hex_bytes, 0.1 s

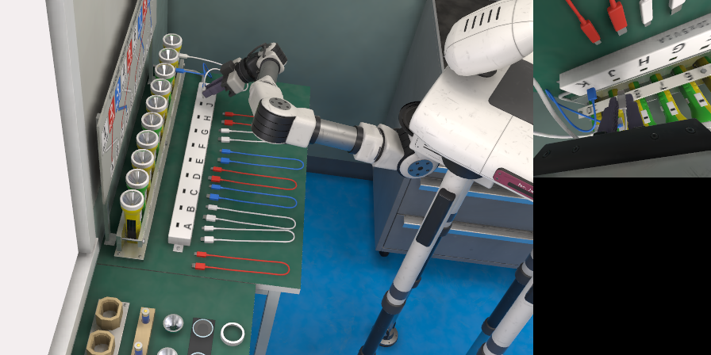R 1 1419 1556, -75 66 3, -14 -11 -98, 15. Base. Camera 2285, 9 75 66, 99 -12 0

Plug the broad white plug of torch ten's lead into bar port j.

81B7F982E8107E77A7FF1800800800
